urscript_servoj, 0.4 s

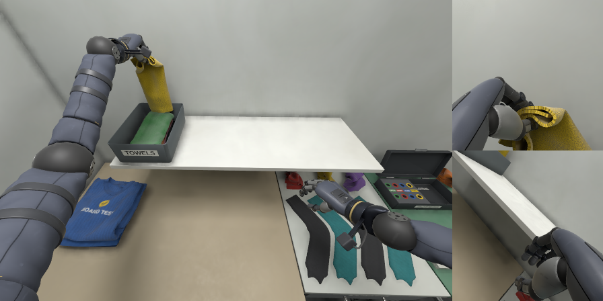R joints 18 88 -53 133 -10 -23 84, 439 -266 351, 38 17 -91, 83 38 42, 26, tips 15 26 125, 21 67 125, 4 67 125, -13 68 121, -28 70 109. L joints 77 20 -23 49 30 -41 2, 862 303 657, 68 -3 -74, -74 3 -68, 3, tips 16 -36 126, 23 -55 127, 4 -53 126, -12 -45 120, -27 -49 109. Torso joints 938. Base. Head 0 43. Camera 133 0 854, 73 0 -68, 0 -100 0
servoj([0.3096, 1.5430, -0.9193, 2.3190, -0.1672, -0.3973, 1.4672]) # right
rq_move(186) # right
set_thumb([0.015, 0.026, 0.125]) # right
set_index([0.021, 0.067, 0.125]) # right
set_middle([0.004, 0.067, 0.125]) # right
set_ring([-0.013, 0.068, 0.121]) # right
set_little([-0.028, 0.070, 0.109]) # right
servoj([1.3462, 0.3534, -0.4062, 0.8499, 0.5300, -0.7201, 0.0273]) # left
rq_move(247) # left
set_thumb([0.016, -0.036, 0.126]) # left
set_index([0.023, -0.055, 0.127]) # left
set_middle([0.004, -0.053, 0.126]) # left
set_ring([-0.012, -0.045, 0.120]) # left
set_little([-0.027, -0.049, 0.109]) # left
set_torso([0.938])
set_base([0.000, 0.000, 0.0000])
set_head([-0.0014, 0.7489])

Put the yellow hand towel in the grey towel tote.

servoj([0.3090, 1.5441, -0.9194, 2.3195, -0.1698, -0.3971, 1.4700]) # right
rq_move(184) # right
set_thumb([0.015, 0.026, 0.124]) # right
set_index([0.021, 0.068, 0.125]) # right
set_little([-0.028, 0.070, 0.110]) # right
servoj([1.3177, 0.3679, -0.4089, 0.8872, 0.5296, -0.7652, 0.0355]) # left
rq_move(255) # left
set_thumb([0.020, -0.076, 0.105]) # left
set_index([0.019, -0.033, 0.117]) # left
set_middle([0.005, -0.042, 0.120]) # left
set_ring([-0.012, -0.043, 0.120]) # left
set_little([-0.028, -0.049, 0.109]) # left
set_base([0.000, 0.000, 0.0001])
set_head([0.0013, 0.7496])
